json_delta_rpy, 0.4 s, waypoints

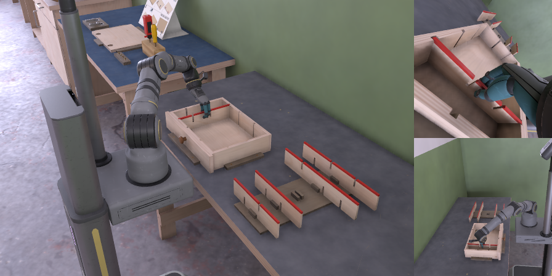R 423 299 906, 1 -1 -100, 0 -100 1, 2, tips 13 33 105, 20 47 105, 5 47 105. Base. Camera -289 -1119 1778, 38 76 -53, 88 -47 -4

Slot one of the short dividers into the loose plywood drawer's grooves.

{"arm": {"position": {"x": -0.5, "y": 0.0, "z": -0.8}, "grip": 0.13, "thumb": {"thumb_x": -0.1, "thumb_y": -6.1, "thumb_z": 0.2}, "index": {"index_x": 0.2, "index_y": 5.6, "index_z": 0.1}, "middle": {"middle_x": 0.0, "middle_y": 5.8, "middle_z": 0.1}}, "base": {"forward": 0.1, "left": 0.1, "turn_left": 0.0}}
